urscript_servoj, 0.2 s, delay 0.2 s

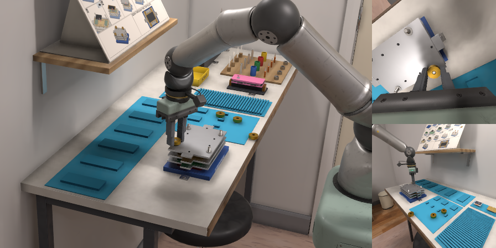R joints -36 44 -54 105 44 55 168, 548 -25 80, 0 0 -100, 43 90 0, 27. Torso joints 536. Camera 67 1387 839, 28 -86 -43, -94 -33 5
servoj([-0.6338, 0.7764, -0.9452, 1.8265, 0.7758, 0.9538, 2.9284])
rq_move(192)
set_torso([0.536])

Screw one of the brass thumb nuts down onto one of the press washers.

servoj([-0.6323, 0.7751, -0.9428, 1.8263, 0.7736, 0.9527, 2.9213])
rq_move(157)
